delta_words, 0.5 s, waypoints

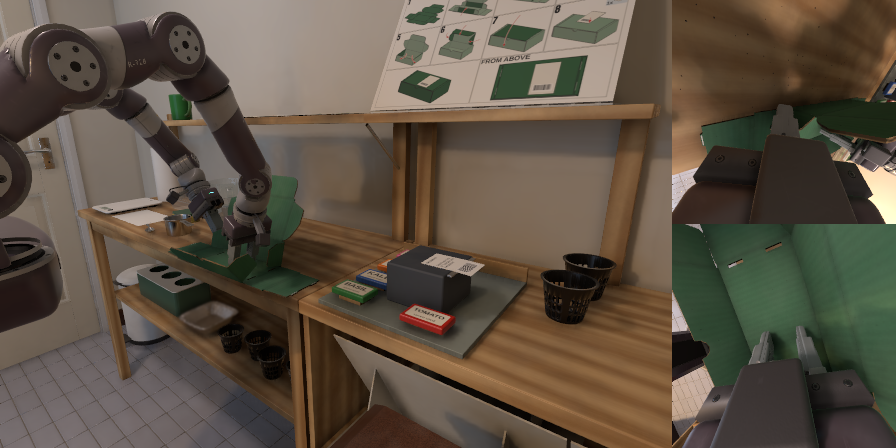R -228 314 836, -28 91 32, 75 0 66, 35. L -317 298 986, 46 83 -30, 65 -55 -53, 0. Base. Camera 1134, -1 27 96, 100 3 0

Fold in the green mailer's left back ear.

R down 12 tipaway 0 open 1 L right 9 up 4 near 44 tipaway 15 ccw 9 tipright 6 open 1 B500500500
